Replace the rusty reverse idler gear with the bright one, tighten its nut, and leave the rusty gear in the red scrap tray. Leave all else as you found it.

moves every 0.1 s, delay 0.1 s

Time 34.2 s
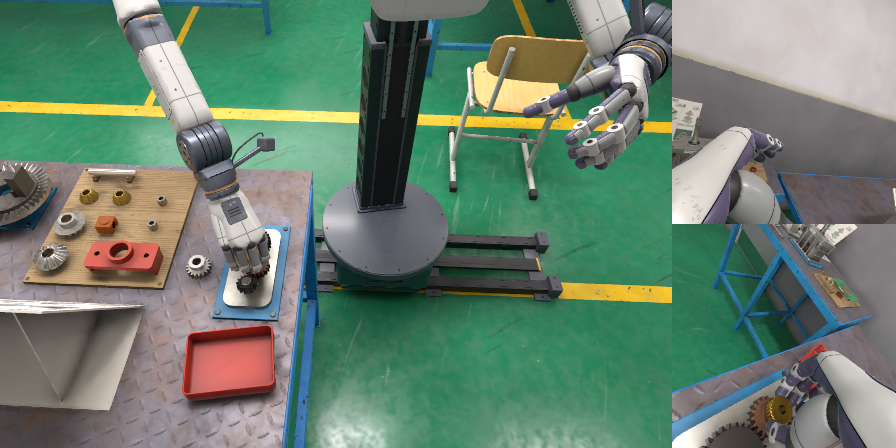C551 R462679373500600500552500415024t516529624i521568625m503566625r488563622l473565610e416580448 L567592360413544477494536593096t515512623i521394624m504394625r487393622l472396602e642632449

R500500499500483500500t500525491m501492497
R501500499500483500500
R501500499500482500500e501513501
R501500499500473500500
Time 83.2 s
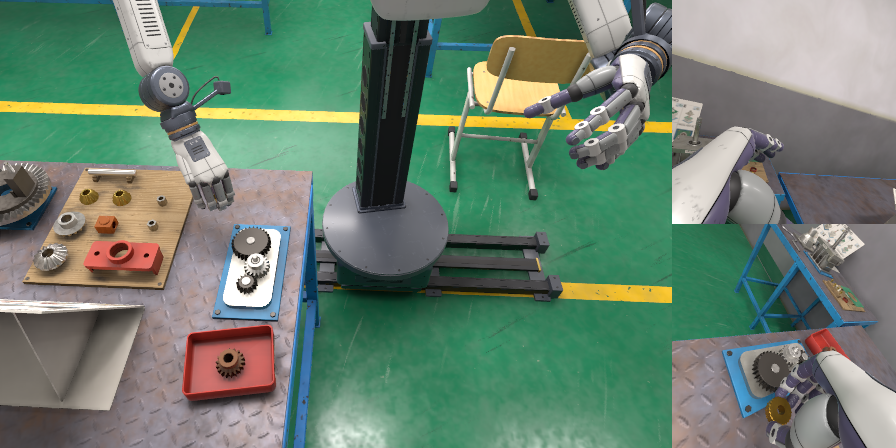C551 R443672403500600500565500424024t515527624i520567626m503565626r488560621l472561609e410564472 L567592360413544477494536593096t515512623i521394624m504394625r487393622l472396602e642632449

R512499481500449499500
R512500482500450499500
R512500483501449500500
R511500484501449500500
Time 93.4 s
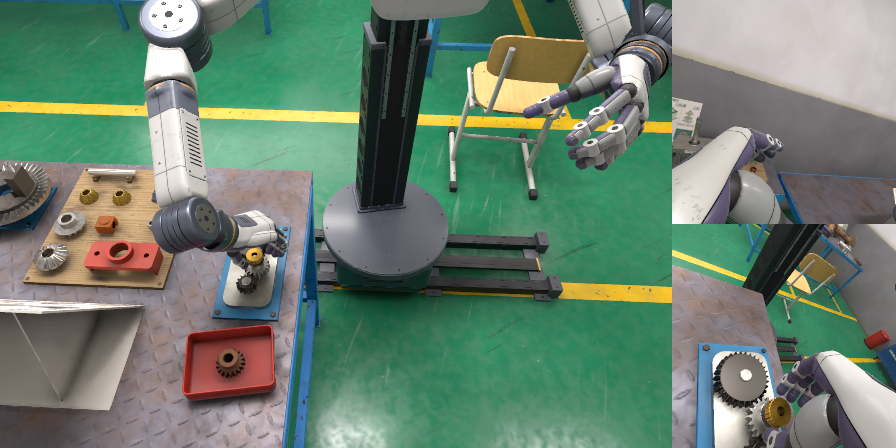C551 R463679373501600499550500587038t515521625i521573625m504573625r488573621l472575609e441599421 L567592360413544477494536593096t515512623i521394624m504394625r487393622l472396602e642632449

R499500499500437502500e522493480
R499500499500442501500
R499500500500463501500
R499500500500484501500
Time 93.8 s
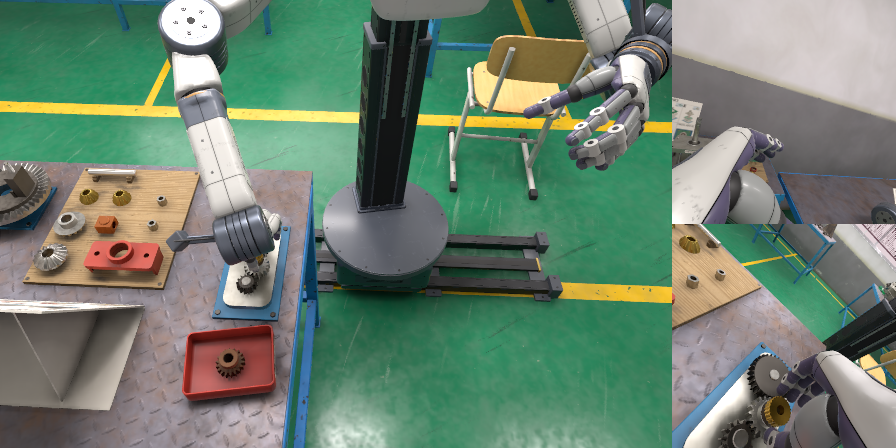C551 R463679373501600500484500599038t515521625i521573625m504573625r488573621l472575609e446597416 L567592360413544477494536593096t515512623i521394624m504394625r487393622l472396602e642632449

hold
R499500499
Rt500502500i500499500m500499500r500499500l500498500
Rt500506500i500495500m500495500r500495500l500494500
Ri500495500
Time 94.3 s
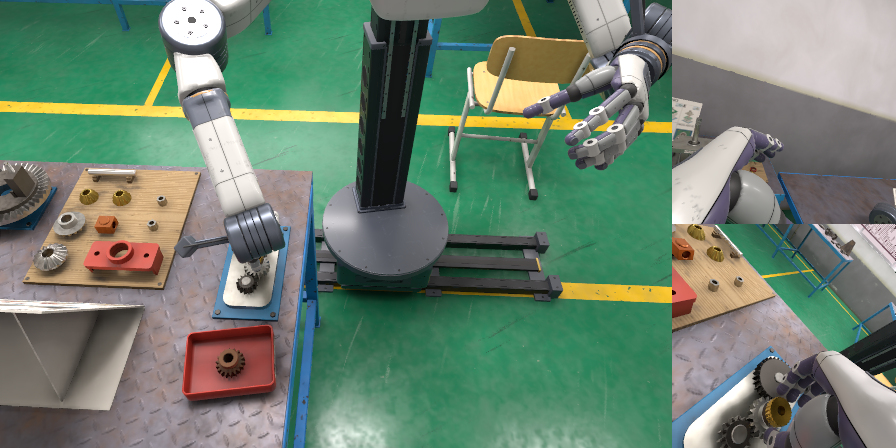C551 R462679373500600500477500597037t515521625i521573625m504573625r488573621l472575609e447596416 L567592360413544477494536593096t515512623i521394624m504394625r487393622l472396602e642632449

Rt500505500i500495500m500495500r500495500l500495500
R499500500500501500500t500500499i500495500m500495500r500495500l500495500
R500500500500504500500t500499500i500499500m500495500r500495500l500495500
R500500500500510500500m500497500r500495500l501495500
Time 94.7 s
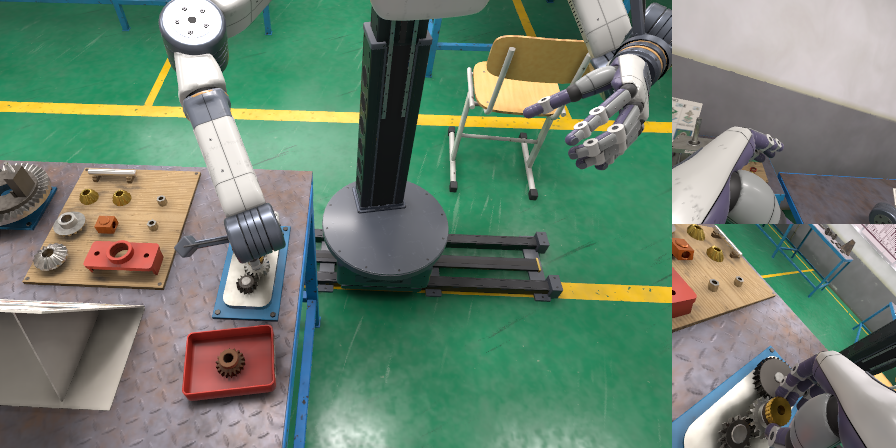C551 R462679373500600500477500597028t515525625i521568626m504567626r488567621l472568609e447596416 L567592360413544477494536593096t515512623i521394624m504394625r487393622l472396602e642632449

R500500499500524500500t501513497i500494498m500498498r500496500
R500500499500542500500t502522494i500488497m501495498
R500501500500556500500m501495498e486504511
R499500501499561500500i499488497m501494498
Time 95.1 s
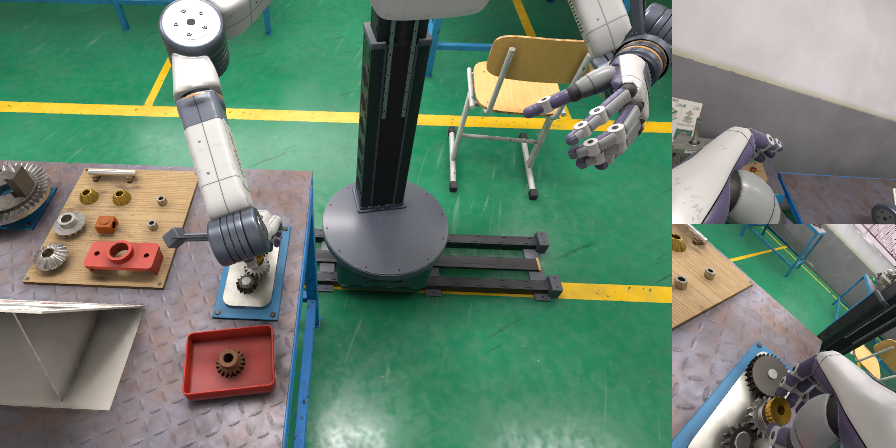C551 R462679372500600500508500600025t514527624i522567625m504566625r488561621l473563609e446598417 L567592360413544477494536593096t515512623i521394624m504394625r487393622l472396602e642632449

R499500501499561500500t503520494i498487496m500493497
R500500501500562500500t504523493i498485496m500492497
R500500501500561499500t505526491i499484495e462494537
R500500501499562499500t504527490
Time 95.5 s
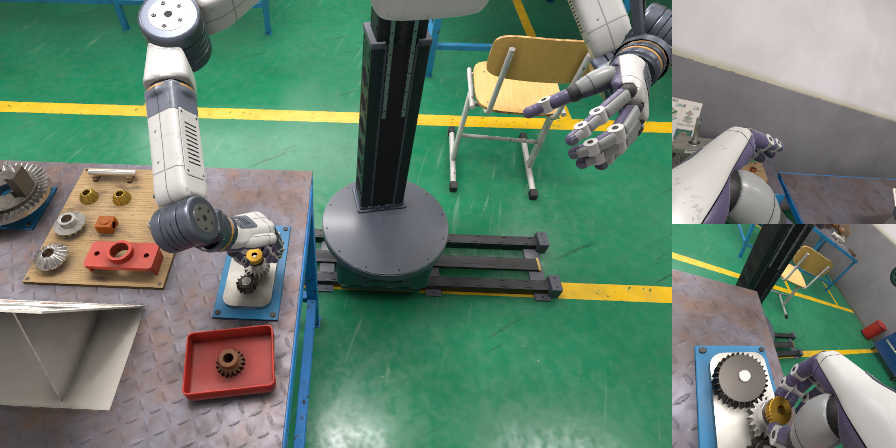C551 R462679372499600500578500562024t514527624i521567625m504565625r488561621l473563609e435599426 L567592360413544477494536593096t515512623i521394624m504394625r487393622l472396602e642632449

R500500501499562500500
R500500501499562500500t504526491i499483495
R501500501499556500500e475481535
R501500501499546500500
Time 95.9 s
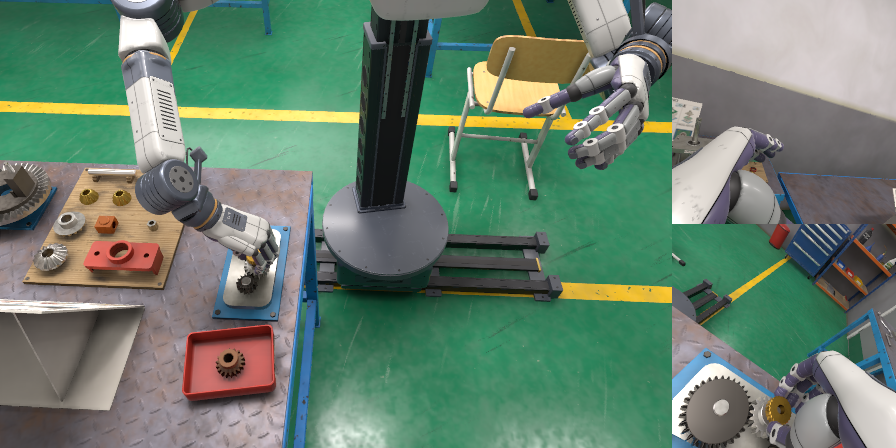C551 R462679372499600501599501484024t514528624i522567626m504565625r488561621l473563609e421594442 L567592360413544477494536593096t515512623i521394624m504394625r487393622l472396602e642632449

R501500500499540500500e489479514
R501501500499535500500
R501500500499529500500e496482503
R501500500500523500500
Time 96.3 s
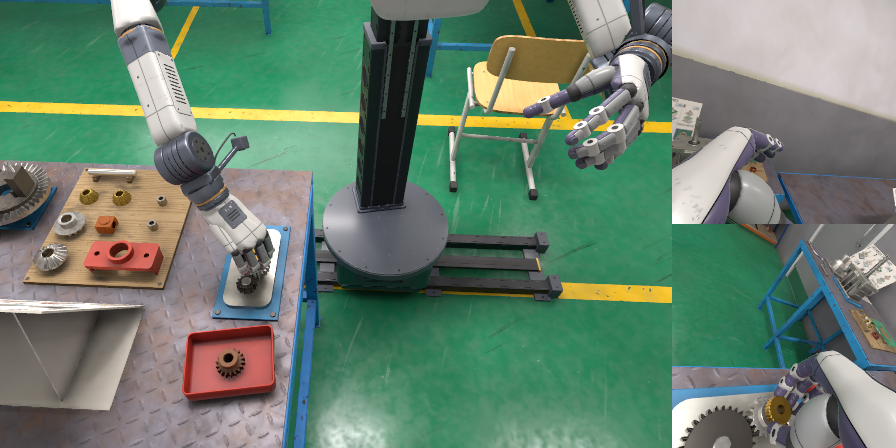C551 R462679373499600500574501433024t515528624i522567626m504565625r488561621l473563609e416586450 L567592360413544477494536593096t515512623i521394624m504394625r487393622l472396602e642632449

R501500500500521500500
R501501500500521500500
R501500500500521500500
R501500500501522500500
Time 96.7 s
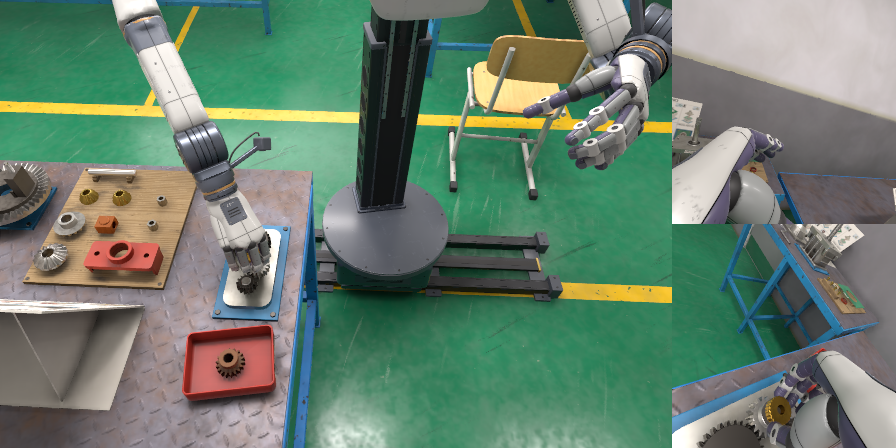C551 R462679373500600500548500413024t514528624i522567626m504565625r488561621l473563609e415583451 L567592360413544477494536593096t515512623i521394624m504394625r487393622l472396602e642632449

R501501500501526500500
R501501500500529500500t506526491
R501500500499532500500
R501500499500536501500
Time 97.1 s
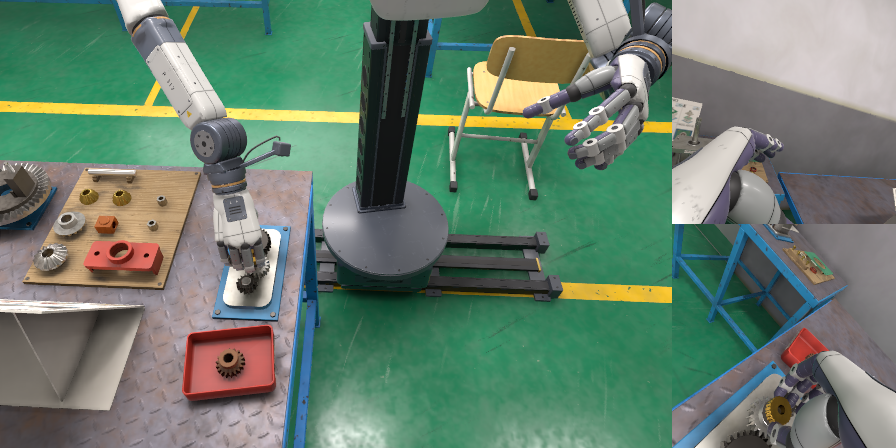C551 R462679373500600500516500401024t514528624i522567626m504565625r488561621l473563609e415586452 L567592360413544477494536593096t515512623i521394624m504394625r487393622l472396602e642632449

R501500499500547501500
R501500499500556500500e517519473
R501500499500561500500
R500500498501563501500
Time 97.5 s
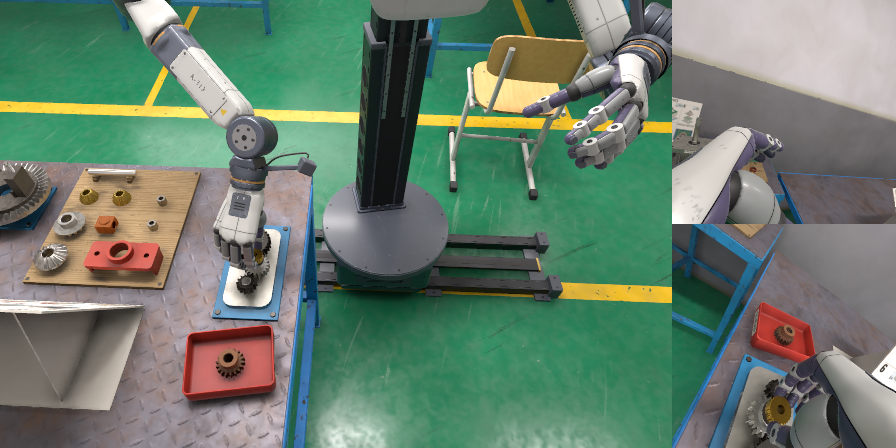C551 R462679373501600500464500407024t515528624i522567626m504565625r488561621l473563609e418590447 L567592360413544477494536593096t515512623i521394624m504394625r487393622l472396602e642632449

R500500498501563501500e532522461
R500500498501563501500
R500500499501563501500
R500500499501563500500e533520473
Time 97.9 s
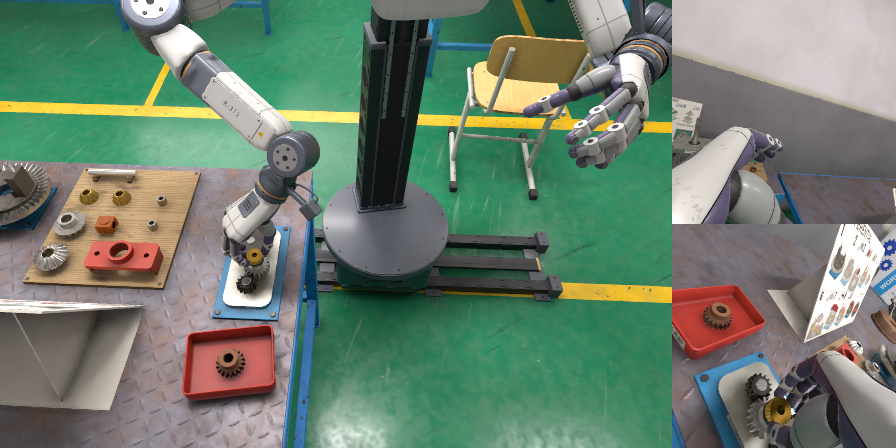C551 R463679373501600499407500464024t514527624i522566626m504565625r488561621l473563609e429598433 L567592360413544477494536593096t515512623i521394624m504394625r487393622l472396602e642632449

R499500499501563500500t507527490i498483494
R499500499502554500500
R500500500502533500500
hold
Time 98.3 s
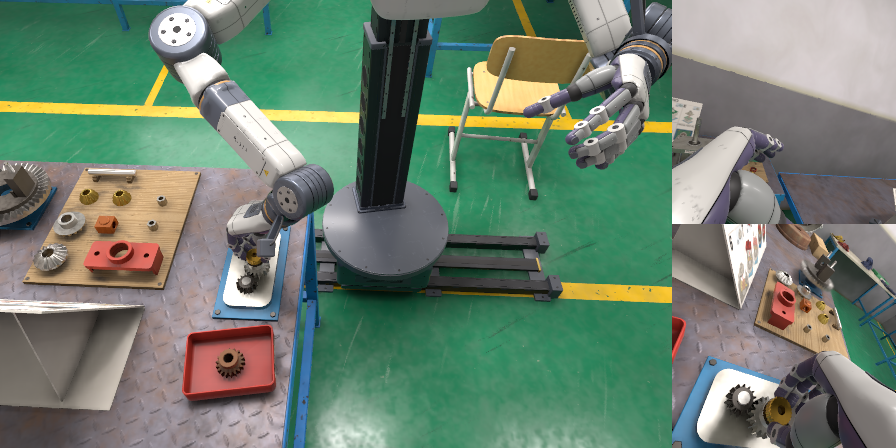C551 R463679372500600499409500542024t514527624i522567625m504565625r488561621l473563609e440606425 L567592360413544477494536593096t515512623i521394624m504394625r487393622l472396602e642632449

hold
R499500500
Rt505523493i499485496m501494498
Rt502510497i499494498m500497499
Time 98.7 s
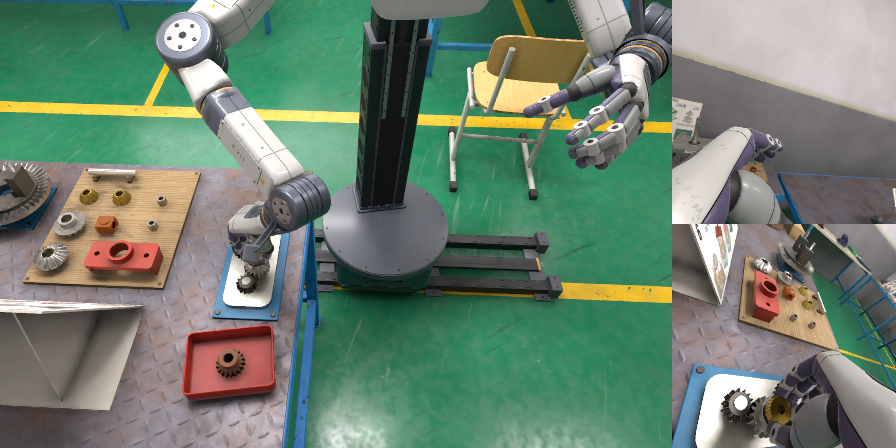C551 R463679372500600499414500551024t515528624i521567626m504566625r488561621l473563609e442607424 L567592360413544477494536593096t515512623i521394624m504394625r487393622l472396602e642632449

Rt500499500i500501500m500501500r500501500l500501500
R499500500501498500500t500497500i500503500m500503500r500503500l500503500
R500500500501494500500t500496500i500504500m500504500r500505500l500505500
R500500501501476500500t501494500i500506500m500506500r500511500l500511500
R500500501500456499500i500503500e480486511
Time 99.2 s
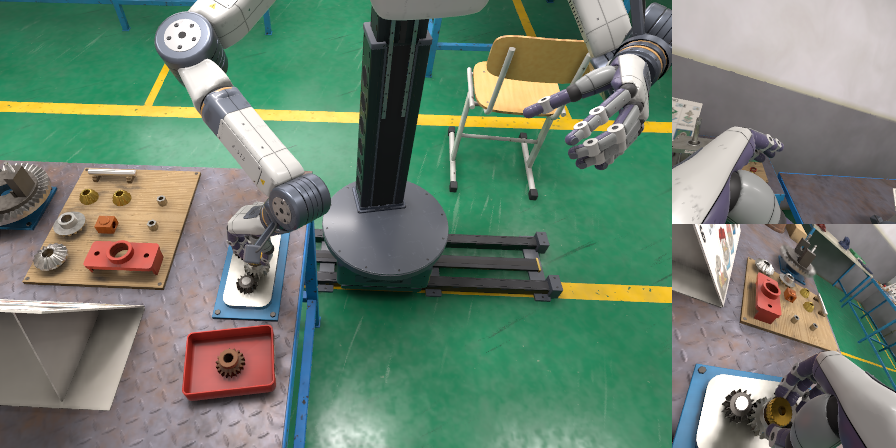C551 R462679372499600500413500549030t514524624i521570626m503569625r488564621l473566609e441606424 L567592360413544477494536593096t515512623i521394624m504394625r487393622l472396602e642632449

R500500502500443499500t500498500
R500500502500439500500i500499500m501500500
R500501502500438500500
R500501501500438500500e468477531
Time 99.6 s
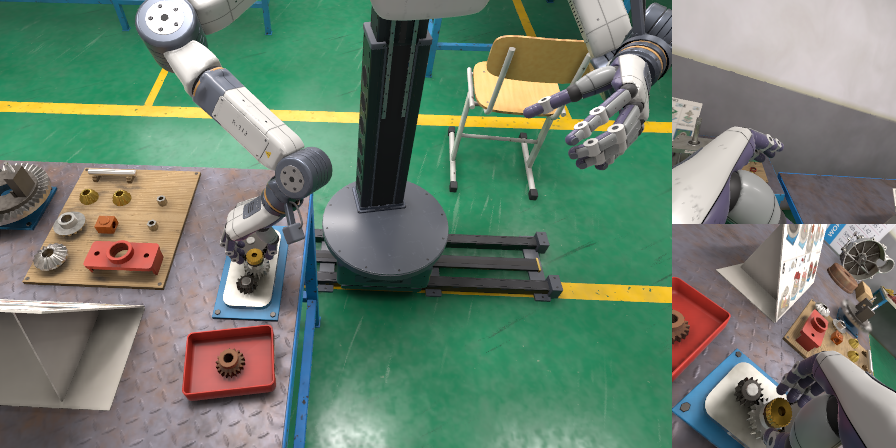C551 R463679372500600500401500484038t515520624i521574626m504573626r488573621l473575609e432601430 L567592360413544477494536593096t515512623i521394624m504394625r487393622l472396602e642632449

R500500501500438500500
R500499501500438500500
R499500501500438500500
R498500501500439499500
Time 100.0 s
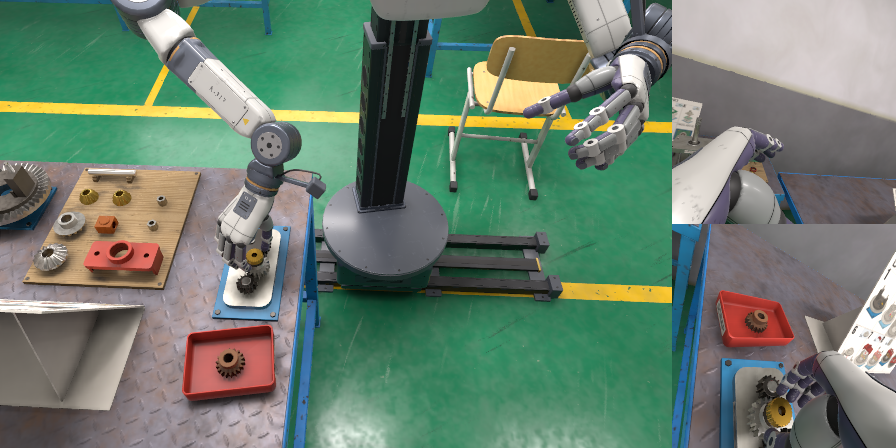C551 R463679373500600500446500416038t515521624i521573626m504573626r488573621l473575609e421592443 L567592360413544477494536593096t515512623i521394624m504394625r487393622l472396602e642632449

R498500500500449499500e488482519
R499499499499462499500
R500500498500471499500
R499500499500473499500
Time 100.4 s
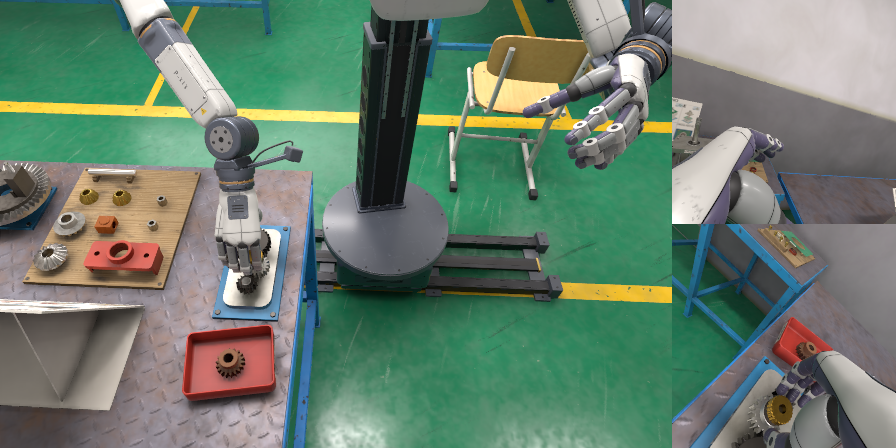C551 R463679373499600500513500401038t515521624i521573626m504573626r488573621l473575609e415586451 L567592360413544477494536593096t515512623i521394624m504394625r487393622l472396602e642632449

R499500499500474499500
R499500499500477500500
R499500499500479500500
R499499499500480500500
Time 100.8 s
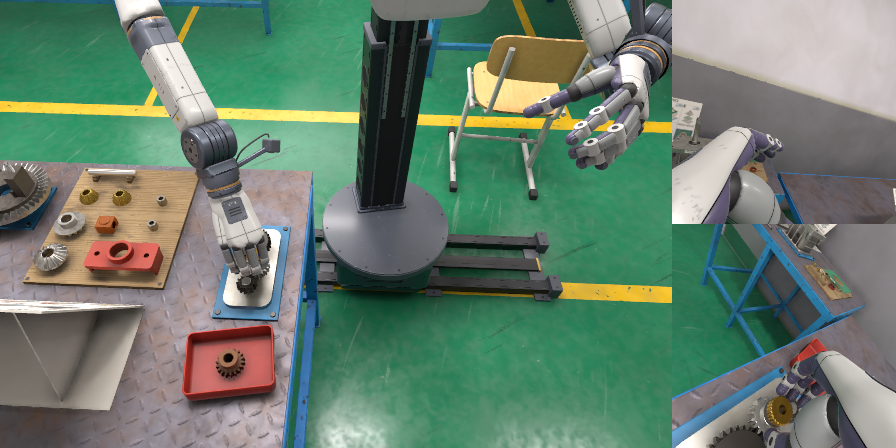C551 R462679373500600501545501411038t515521624i521573626m504573626r488573621l473575609e415583450 L567592360413544477494536593096t515512623i521394624m504394625r487393622l472396602e642632449

R499500500500481500500
R500500500500481500500
R501500500500480500500
R501500500500473500500e503517499
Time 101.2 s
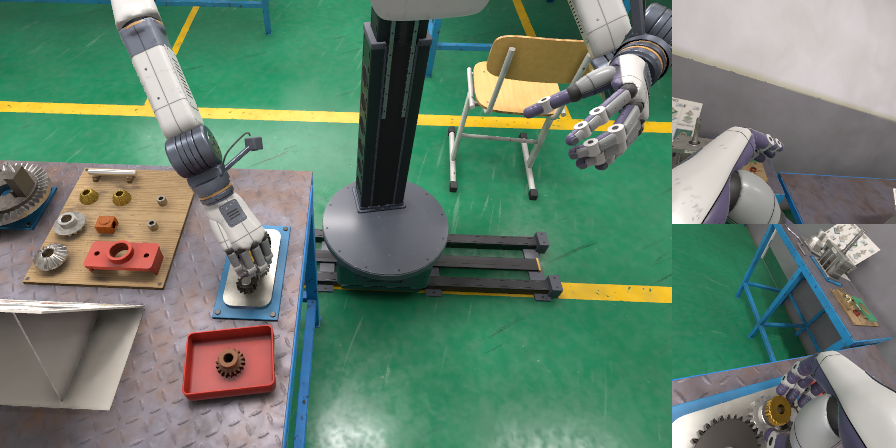C551 R462679373499600501566501425038t515521624i521573626m504573626r488573621l473575609e416583449 L567592360413544477494536593096t515512623i521394624m504394625r487393622l472396602e642632449

R501500500500463500500
R500501501500455499500
R500499499500448499500
R500500499500442500500
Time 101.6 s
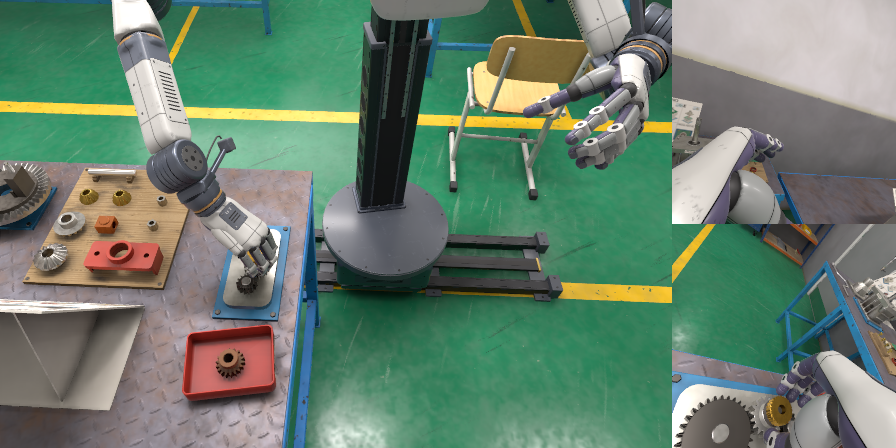C551 R462679373499600500592501462037t515521624i521573626m504573626r488573621l473575609e418590446 L567592360413544477494536593096t515512623i521394624m504394625r487393622l472396602e642632449

R500500498500438500500
R500500499500437500500e538512455
R500500499500437501500
R500499499500437501500
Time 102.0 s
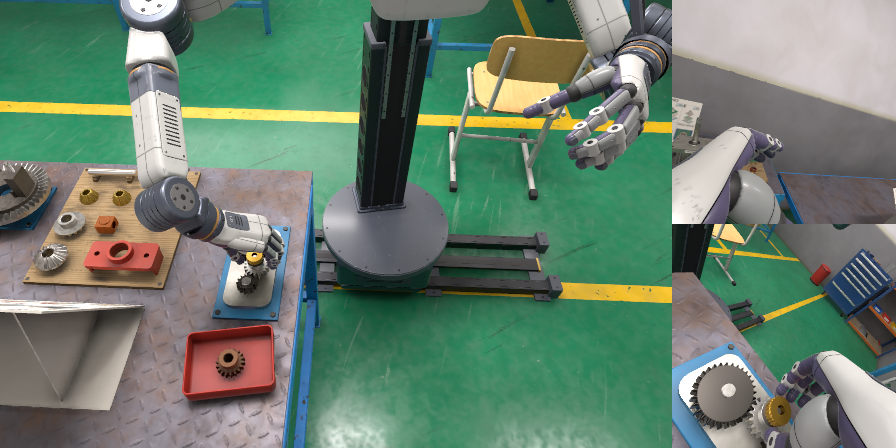C551 R462679373501600500592499538037t515521624i521573626m504573626r488573621l473575609e430597431 L567592360413544477494536593096t515512623i521394624m504394625r487393622l472396602e642632449

R500500499500438502500e537499466
R500500499500438502500
R499499499500437502500e524489479
R499499499500441502500
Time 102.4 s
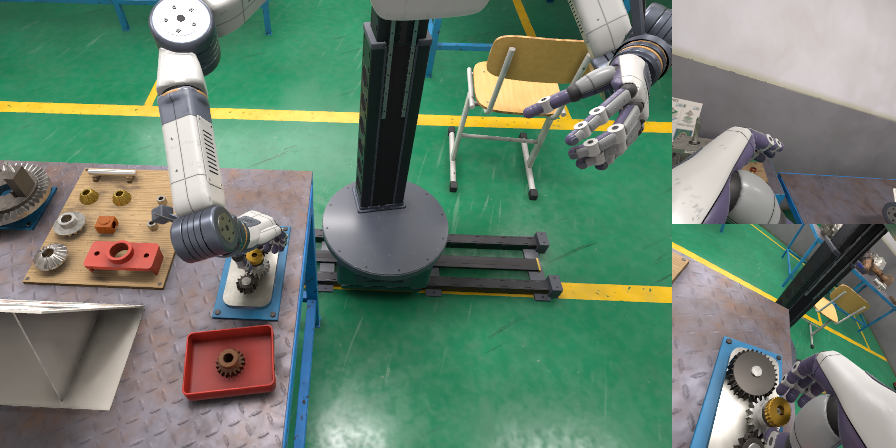C551 R463679373501600500533500594037t515521624i521573626m504573626r488573621l473575609e443597419 L567592360413544477494536593096t515512623i521394624m504394625r487393622l472396602e642632449

R498499499500460502500
R499500499500482501500
hold
hold
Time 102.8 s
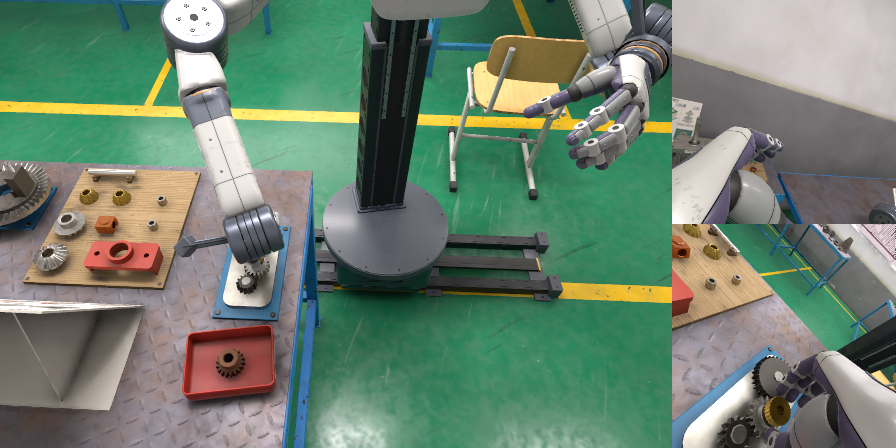C551 R463679373501600500478500598037t515521624i521573626m504573626r488573621l473575609e447595415 L567592360413544477494536593096t515512623i521394624m504394625r487393622l472396602e642632449

hold
hold
Rt500504501i500494500m500495500r500495500l500495500
hold
R500500501t500505500i500494500m500494500r500495500l500495500
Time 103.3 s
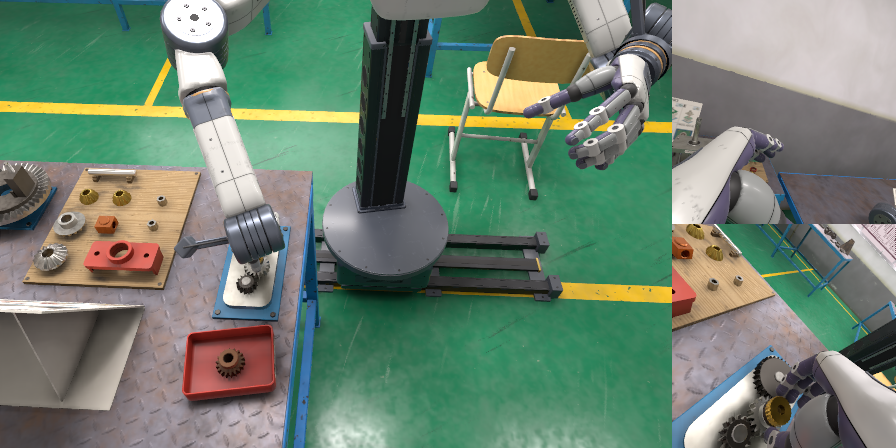C551 R463679372500600500478500597033t515522625i521570626m504570626r488570621l473572609e447595415 L567592360413544477494536593096t515512623i521394624m504394625r487393622l472396602e642632449

R500500501500501500500t500506500i500499500m500494500r500495500l500495500
R500500500500506500500t500506500m500494500r500495500l500495500
R500500500500514500500t500502499i500497499m500499499r500493500l500494500
R500500500500532500500t501512497i499491498m500497498
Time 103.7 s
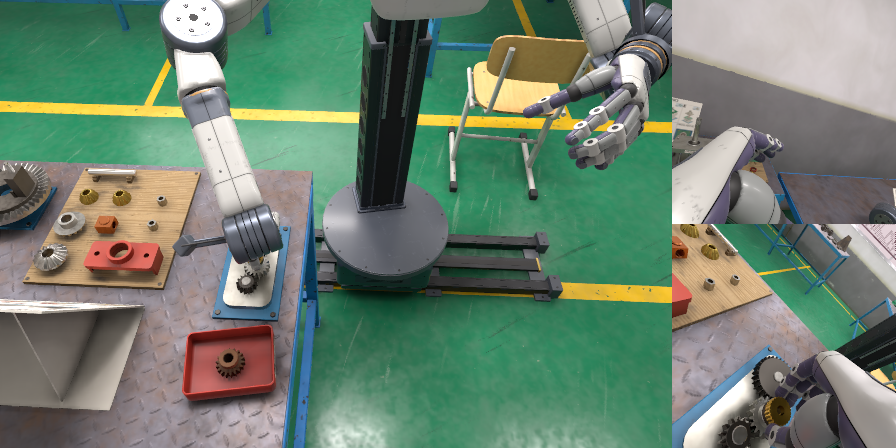C551 R463679373500600500483500598027t514525625i521569626m504566626r488564621l473566609e447595415 L567592360413544477494536593096t515512623i521394624m504394625r487393622l472396602e642632449

R499500500500549500500t503522493i499485496m500494497e489504509
R499500500500559500500t504525492i499485496m500493498
R499500500500561500500t505527490i499484495m500493497
R500500501500561500500t505527490i499483495m500492497e467499528
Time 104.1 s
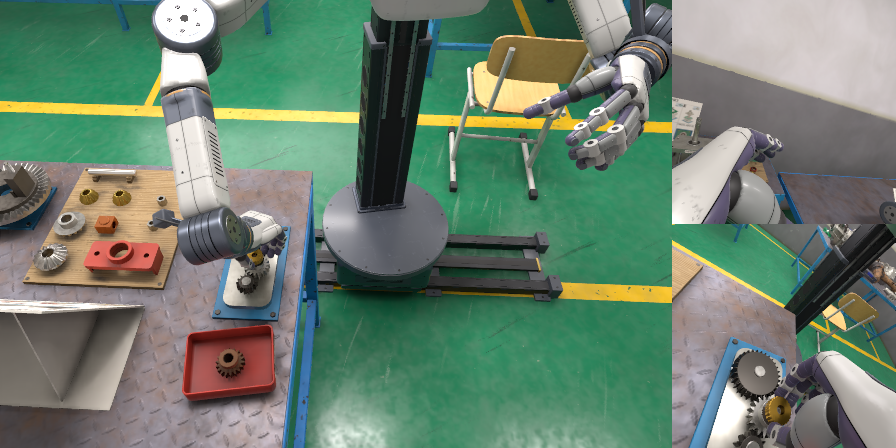C551 R462679372500600500545500589024t514527624i521567626m504565625r488560621l473562609e443597418 L567592360413544477494536593096t515512623i521394624m504394625r487393622l472396602e642632449

R500500501499562500500
R500500501499562500500
R500500502499562500500e460488545
R500500502500562500500
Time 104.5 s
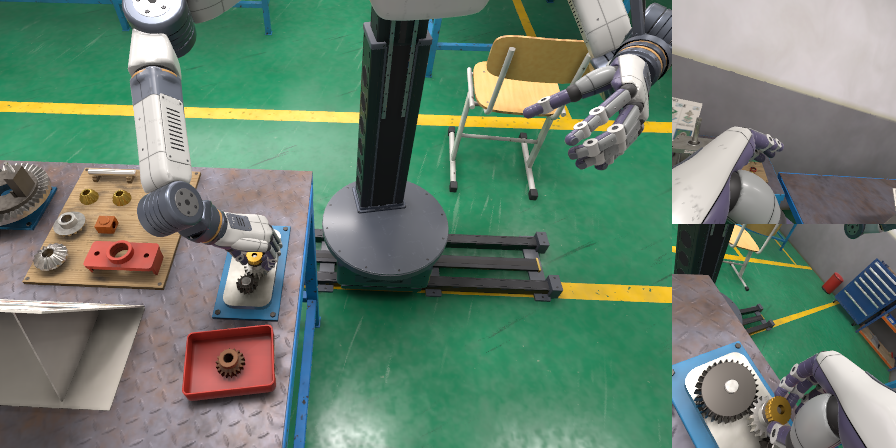C551 R462679372499600500596501528024t514528624i522567626m503565625r488560621l473562609e430596431 L567592360413544477494536593096t515512623i521394624m504394625r487393622l472396602e642632449

R501500501499561499500
R501500501499552499500
R501500501499542500500e485482523
R501500501500536500500
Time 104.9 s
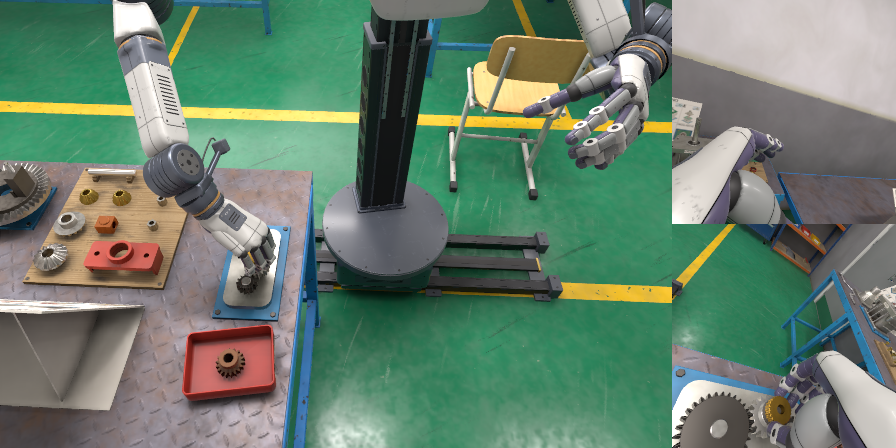C551 R462679373500600500589500455023t514528624i522567626m503565625r488560621l473562609e418590446 L567592360413544477494536593096t515512623i521394624m504394625r487393622l472396602e642632449

R501500501499532500500
R501500501499527500500t504524492i499483495m501493498
R501500501500522500500t504518495i499486496m501495498
R501500500500520500500t504521493i499485495m501494497
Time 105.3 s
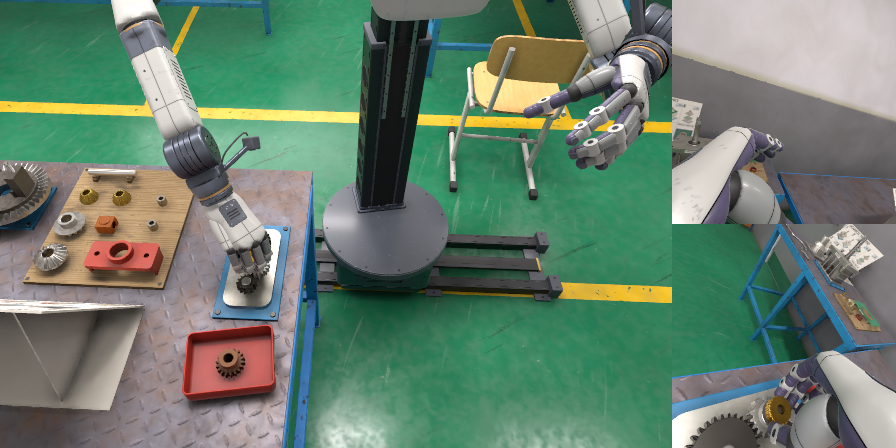C551 R462679373500600500564500423024t514528624i522567626m504565625r488560621l473562609e416585450 L567592360413544477494536593096t515512623i521394624m504394625r487393622l472396602e642632449

R501500501500519500500t505524492i498483495m501493497e499493500
R502500501500520500500t505527490i498482494m500492497
R501500501501521500500
R501500500501526500500
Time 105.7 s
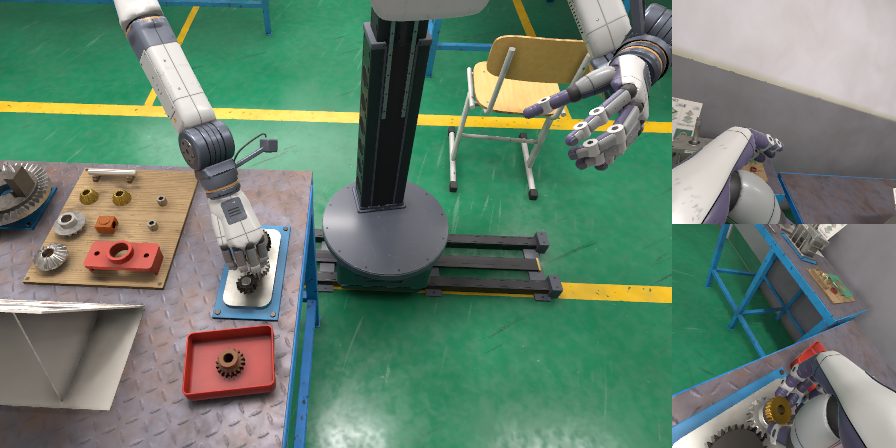C551 R462679373500600500542500409024t514528624i521567626m504565625r488560621l473562609e415583451 L567592360413544477494536593096t515512623i521394624m504394625r487393622l472396602e642632449

R501500500500529501500
R501500500500532501500
R501500500500536500500
R501500499500547500500
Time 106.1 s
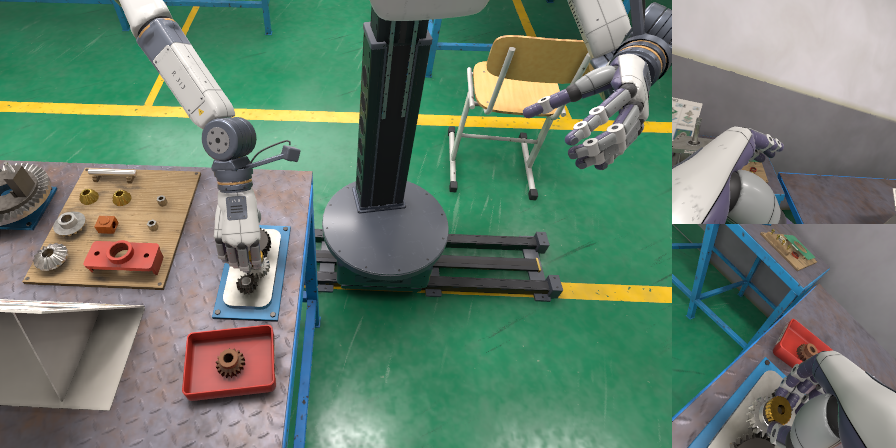C551 R462679373500600500505500400024t514528624i521567626m503565625r488560621l473562609e415586451 L567592360413544477494536593096t515512623i521394624m504394625r487393622l472396602e642632449

R501500499500557501500e517517472
R501500499500562501500
R501500499501562501500
R500500499501562500500
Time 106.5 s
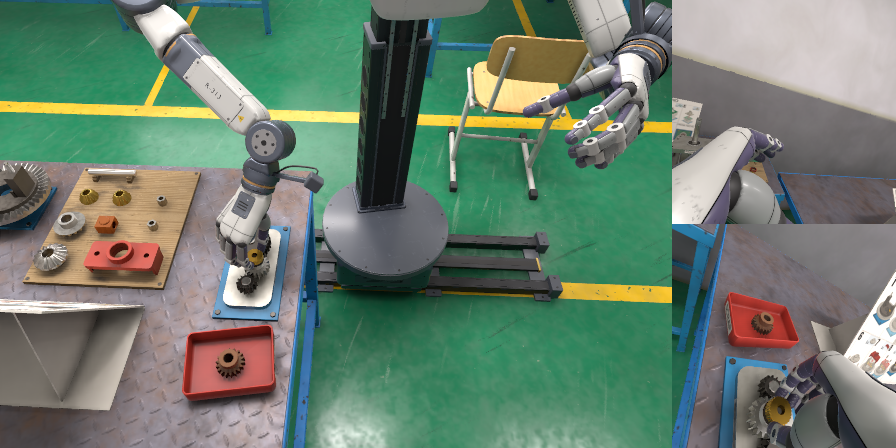C551 R463679373501600499436500423024t514527624i521567626m503565625r488560621l473562609e421592443 L567592360413544477494536593096t515512623i521394624m504394625r487393622l472396602e642632449

R500500499501563500500e533521465
R500500499501563501500
R500499499502562501500
R500500499502562500500e531518477
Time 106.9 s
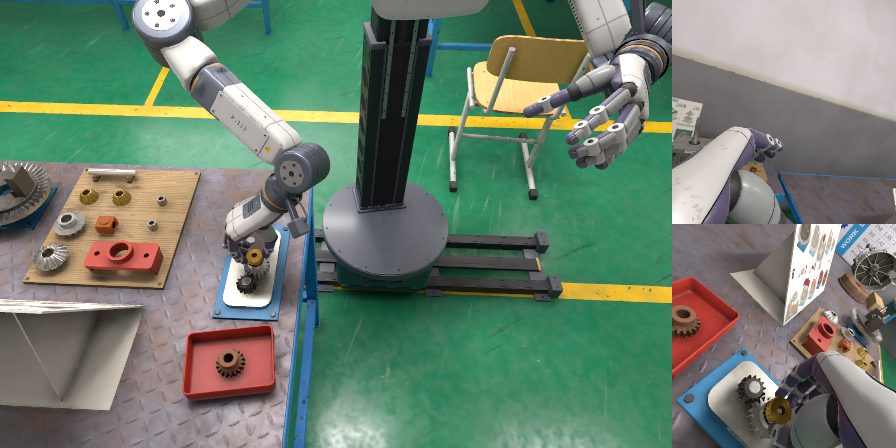C551 R463679373500600499400500494024t513527624i521567625m503565625r488560621l473562609e432600430 L567592360413544477494536593096t515512623i521394624m504394625r487393622l472396602e642632449

R500500500501554500500
R500499500501533500500
hold
hold
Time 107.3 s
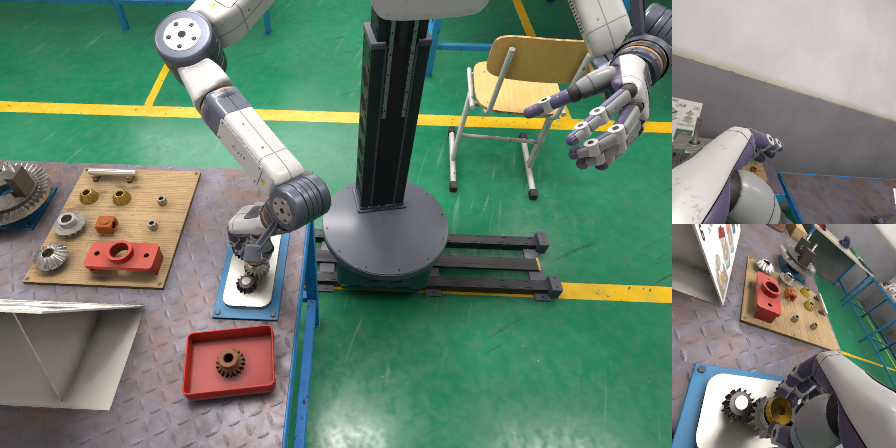C551 R463679372500600499414500551024t513527624i521567625m503565625r488560621l473562609e441606424 L567592360413544477494536593096t515512623i521394624m504394625r487393622l472396602e642632449

Rt506523493i500485496m501494498
Rt502510498i500494499m501497500
R500500500501497500500t500499500i500501500m500501500r500501500l500501500
R500500500501491500500t500497500i499503500m500503500r500503500l500503500
R500500500501472499500t500496500i499504500m499505500r500505500l500505500
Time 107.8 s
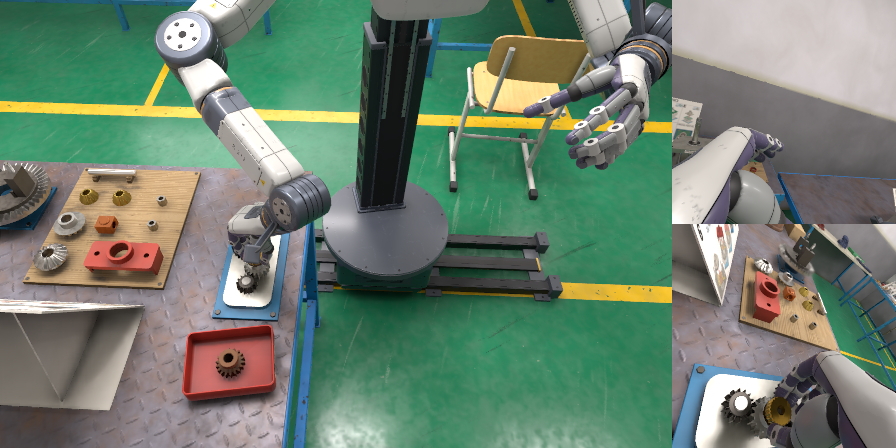C551 R463679372499600500413500550027t513526624i521568626m503566625r488560621l473563609e442606424 L567592360413544477494536593096t515512623i521394624m504394625r487393622l472396602e642632449

R500500500500453499500t501494500i500506500m500507500r500511500l500511500e479487513
R500500501500441500500i500503500m500505500r500511500l500510500
R500499502500439500500t501498500m501502500
R500500502501438500500t501500500r500503500e468478528
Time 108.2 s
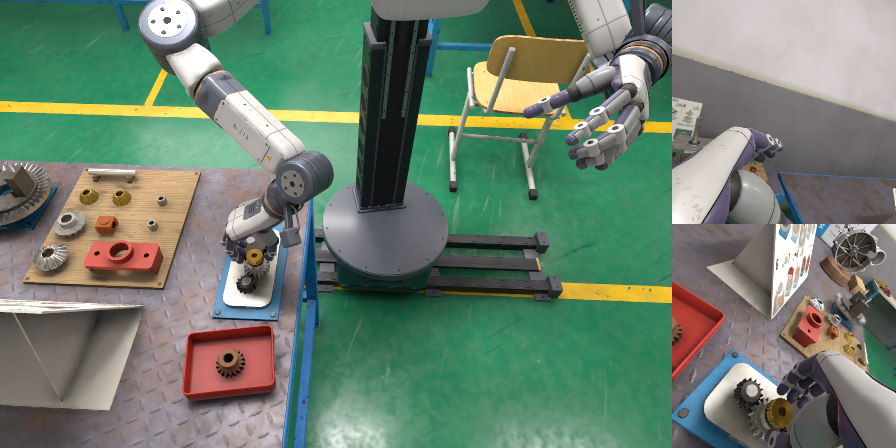C551 R462679372500600500400500490039t514520624i520574626m503573625r488572621l473574609e435602428 L567592360413544477494536593096t515512623i521394624m504394625r487393622l472396602e642632449

R500500501500438500500i501499500
R500500501500437500500
R500500502500438499500
R499500502500438499500
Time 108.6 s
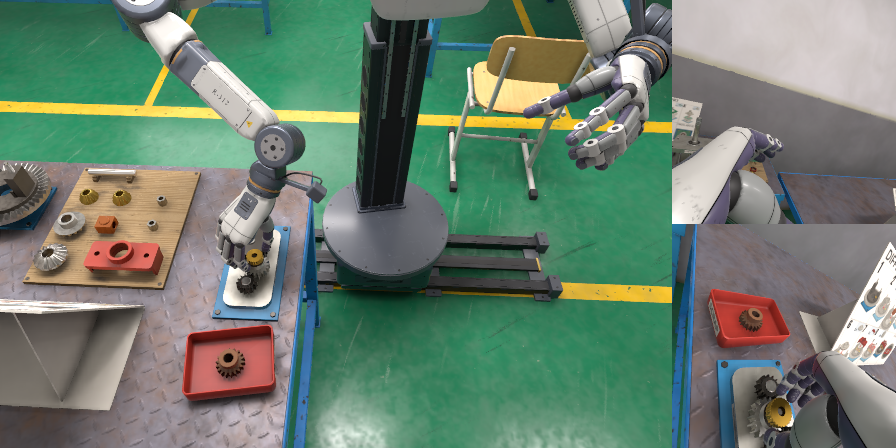C551 R463679373499600500441500419038t515520624i521573626m504573625r487573621l473575609e423594440 L567592360413544477494536593096t515512623i521394624m504394625r487393622l472396602e642632449

R499500500500440499500
R499500500500451499500e490482515
R499500499499464499500
R499500499500472499500
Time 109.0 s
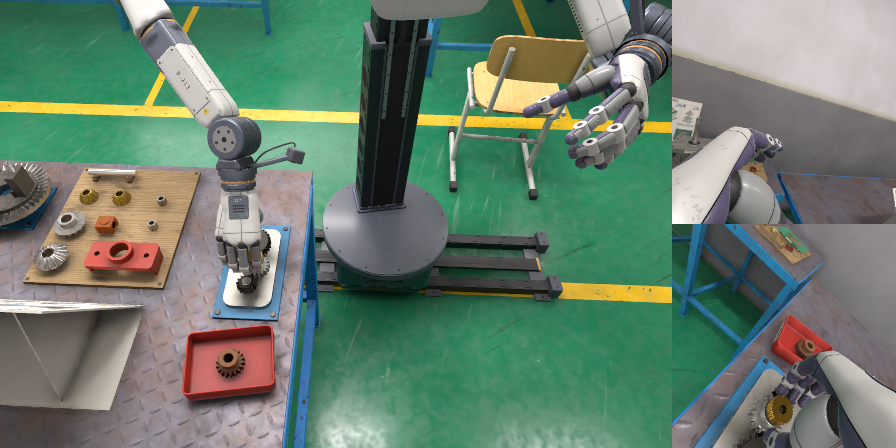C551 R463679373499600501510501401038t515520624i521573626m504573625r487573621l473575609e416587450 L567592360413544477494536593096t515512623i521394624m504394625r487393622l472396602e642632449

R499500499500474499500
R499499499500475499500
R499500499500478500500
R499500499500480500500
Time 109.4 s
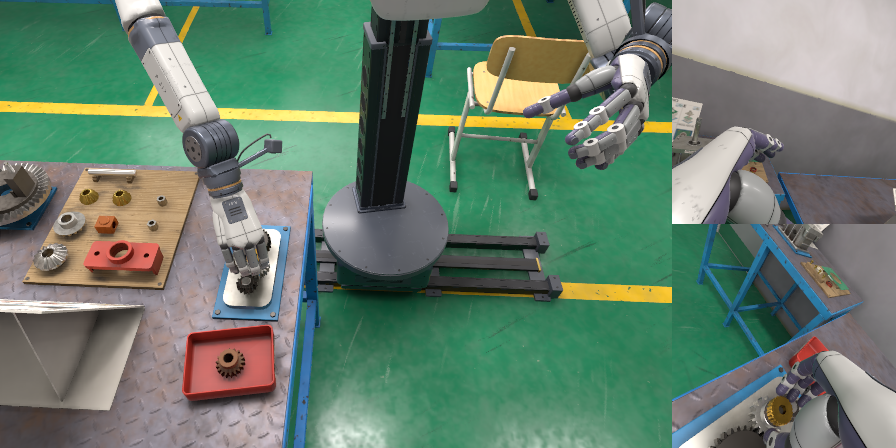C551 R462679373500600500546500411038t515520624i521573626m504573625r487573621l473575609e415582450 L567592360413544477494536593096t515512623i521394624m504394625r487393622l472396602e642632449

R500500499500481500500
R500500500499481500500
R500500500500480500500
R500500500500480500500
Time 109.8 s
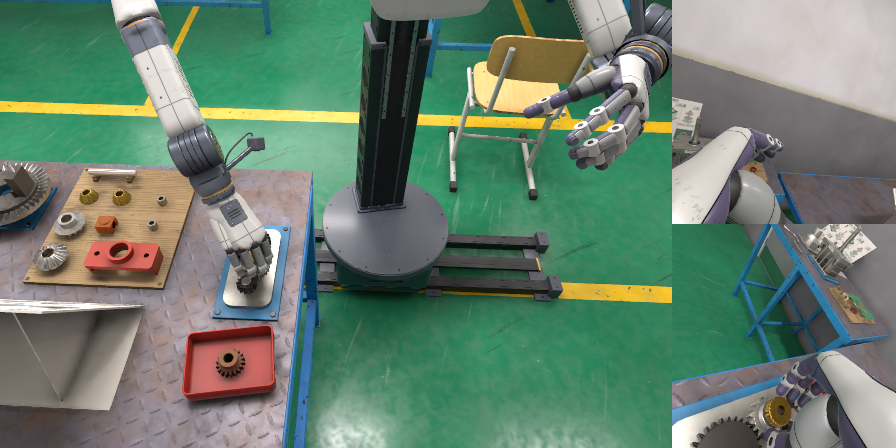C551 R462679373500600500565500424038t515520624i521573626m504573625r487573621l473575609e416582449 L567592360413544477494536593096t515512623i521394624m504394625r487393622l472396602e642632449

R500500500500472500500e503518499
R501500500500463500500
R500500500500454499500
R500499499500447499500
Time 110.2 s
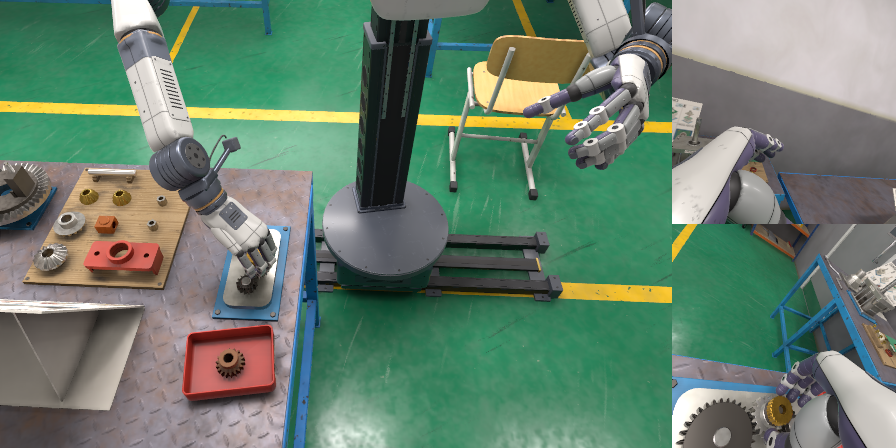C551 R462679373499600500590501455038t515520624i521573626m504573625r487573621l473575609e417588448 L567592360413544477494536593096t515512623i521394624m504394625r487393622l472396602e642632449

R500500499500442500500
R501500499500438500500
R501500499500437500500e539511454
R500500499500437501500
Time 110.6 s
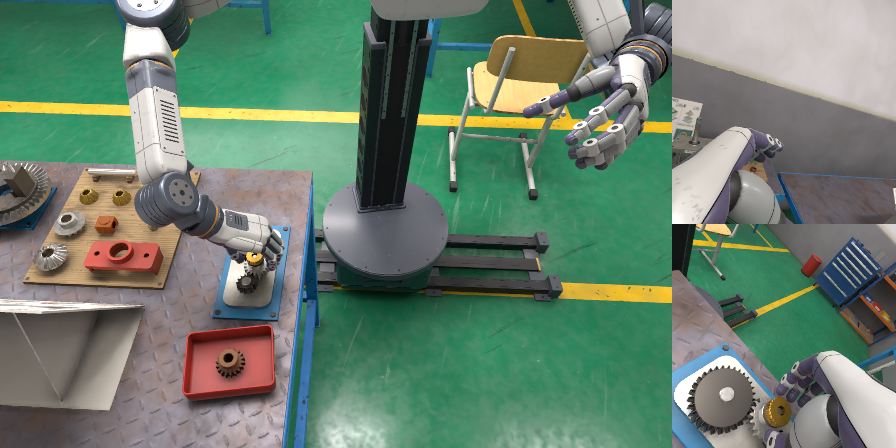C551 R462679373501600499595499531038t515520624i521573626m504573625r487573621l473575609e427595435 L567592360413544477494536593096t515512623i521394624m504394625r487393622l472396602e642632449

R499499499500437502500
R499500499500437502500e537500467
R500500499500437502500
R499499499500437502500e523490479
